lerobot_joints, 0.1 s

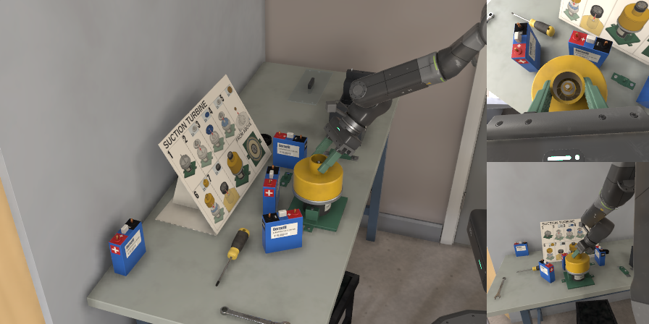R joints 14 28 91 42 33 114, 599 -98 167, 60 23 -77, 36 -93 0, 48. Torso joints 415. Camera 635 1288 1129, 10 -82 -57, -99 -10 -3
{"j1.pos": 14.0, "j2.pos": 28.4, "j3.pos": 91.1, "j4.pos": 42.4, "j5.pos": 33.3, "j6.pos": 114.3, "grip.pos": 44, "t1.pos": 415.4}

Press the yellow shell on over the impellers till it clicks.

{"j1.pos": 13.9, "j2.pos": 28.6, "j3.pos": 90.7, "j4.pos": 41.2, "j5.pos": 34.0, "j6.pos": 115.0, "grip.pos": 67, "t1.pos": 416.1}
